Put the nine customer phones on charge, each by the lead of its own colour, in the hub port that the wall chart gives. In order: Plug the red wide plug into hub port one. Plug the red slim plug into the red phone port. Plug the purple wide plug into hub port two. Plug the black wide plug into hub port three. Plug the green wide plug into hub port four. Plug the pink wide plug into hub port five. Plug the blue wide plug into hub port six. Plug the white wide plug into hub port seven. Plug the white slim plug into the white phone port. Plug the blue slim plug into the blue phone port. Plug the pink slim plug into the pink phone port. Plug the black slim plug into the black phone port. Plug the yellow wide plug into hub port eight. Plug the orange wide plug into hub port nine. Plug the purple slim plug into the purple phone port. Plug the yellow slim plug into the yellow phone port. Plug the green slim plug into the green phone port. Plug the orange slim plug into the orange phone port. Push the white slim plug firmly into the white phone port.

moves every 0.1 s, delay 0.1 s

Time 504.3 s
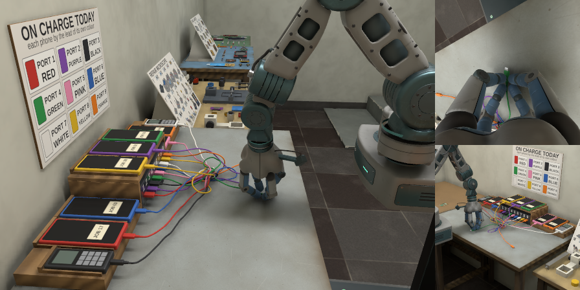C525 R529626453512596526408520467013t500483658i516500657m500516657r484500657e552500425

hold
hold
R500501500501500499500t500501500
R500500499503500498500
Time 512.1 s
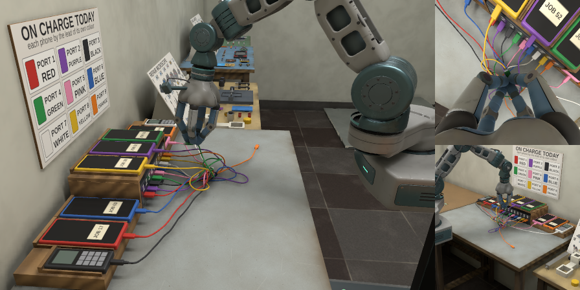C525 R483596473486599492525512596000t500491656i516500658m500506658r491500660e548497451

R490502517500518500500
R489503518500518500500
R488504519501519501500
R486507520501518501500
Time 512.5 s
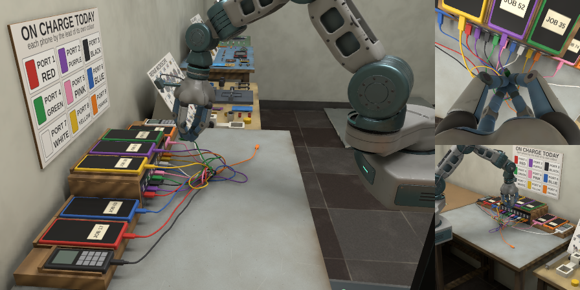C525 R478597481484599496551512585000t500491656i516500658m500506658r491500660e545499454

R483509521500517501500
R484510520500515500500
R487508515500511500500
R493504508501506501500
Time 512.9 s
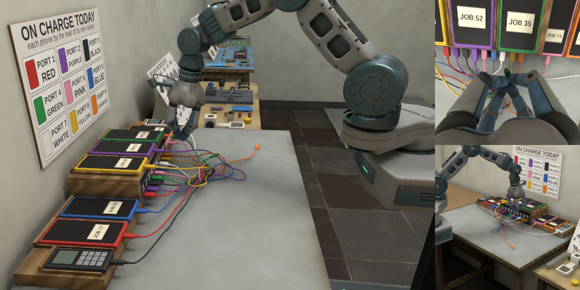C525 R472601490483599500571512570000t500491656i516500658m500506658r491500660e539504459

hold
hold
hold
hold
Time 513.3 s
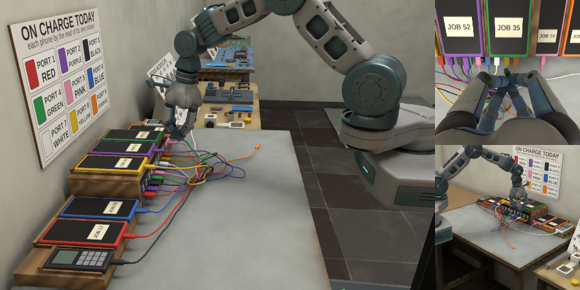C525 R470602492482598502574512566000t500491656i516500658m500506658r491500660e538505460

hold
hold
hold
hold
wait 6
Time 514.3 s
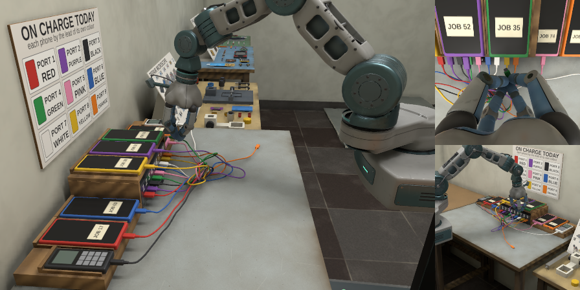C525 R470602492482598502574512566000t500491656i516500658m500506658r491500660e538505459

hold
hold
hold
hold
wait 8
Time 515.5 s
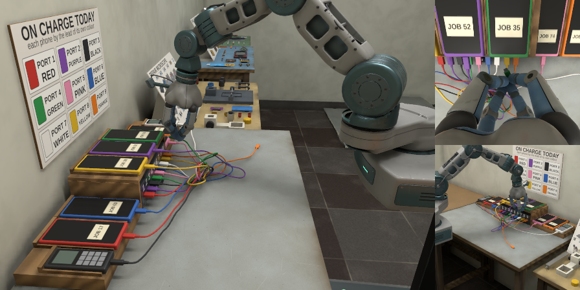C525 R470602492482598502574512566000t500491655i516500658m500506658r491500660e538505459

hold
hold
hold
hold
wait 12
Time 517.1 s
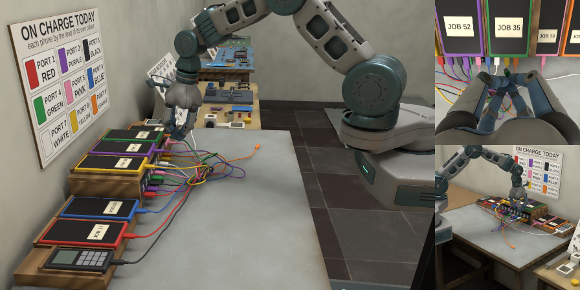C525 R470602492482598502574512566000t500491655i516500658m500506658r491500660e538505459

hold
hold
hold
hold
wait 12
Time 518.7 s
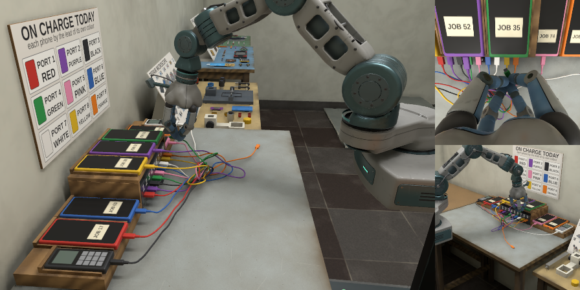C525 R470602492482598502574512566000t500491655i516500658m500506658r491500660e538505459

hold
hold
hold
hold
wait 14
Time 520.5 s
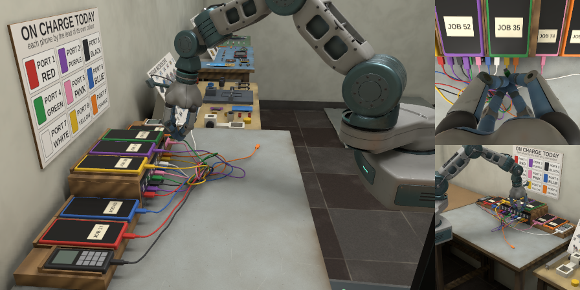C525 R470602492482598502574512566000t500491655i516500658m500506658r491500660e538505459

hold
hold
hold
hold
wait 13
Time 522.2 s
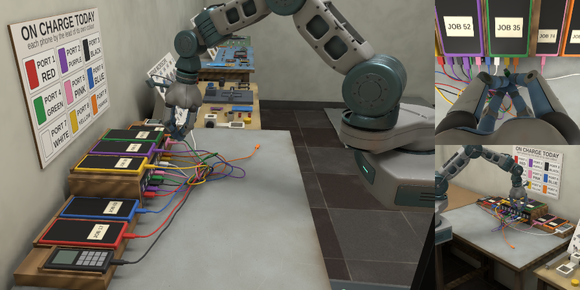C525 R470602492482598502574512566000t500492655i516500658m500506658r491500660e538505459

hold
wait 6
R498500499502505496500
R496500498505510493500
R493500497507512492500
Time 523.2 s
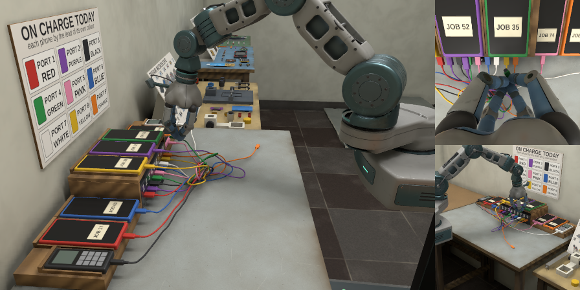C525 R470602492485599503576510564000t500492655i516500658m500506658r491500660e537506459

R494500497507512492500
R494499498506511491500
R494500498506511490500
R494500498506512490500
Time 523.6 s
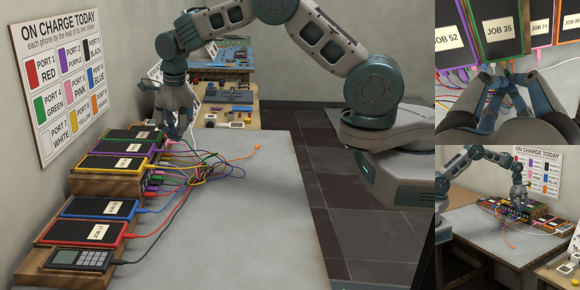C525 R468602491498599513587495550000t500492655i516500658m500506658r491500660e530510455

R494500497506511490500
R494500498505509491500
R495501498504508492500
R499501499502505495500
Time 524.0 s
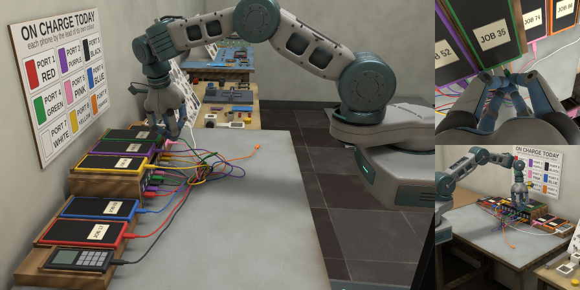C525 R466601490515597520591479534000t500492655i516500658m500506658r491500660e519519454

R501501500
hold
hold
hold
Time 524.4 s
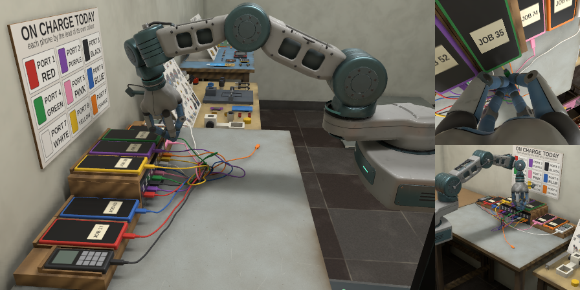C525 R466601489520596521592475530000t500492655i516500658m500506658r491500660e515523456

hold
hold
hold
hold
hold
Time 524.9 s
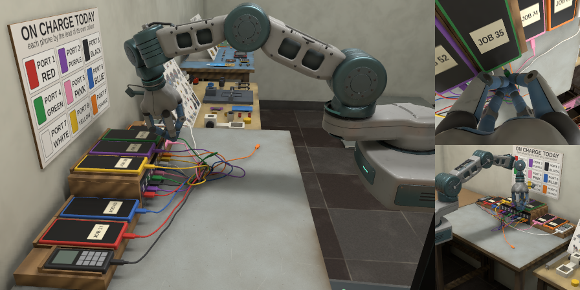C525 R466602490520596521592474530000t500492655i516500658m500506658r491500660e515523456

R497500500502502500500
R497500499e494507510
R499501500501501499500e498504508
hold
